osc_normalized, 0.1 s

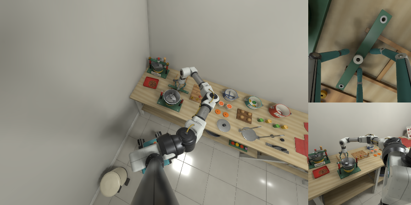R 570 -509 824, 0 1 -100, 71 -70 -1, 64, tips 0 -38 200, 33 19 200, -33 19 199. Camera 49 -31 1892, 38 -12 -92, -32 -95 0

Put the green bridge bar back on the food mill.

[0.000, 0.000, 0.000, 0.000, 0.000, 0.000, 0.32, 0.000, 0.057, 0.000, -0.029, -0.018, 0.000, 0.029, -0.020, 0.000]
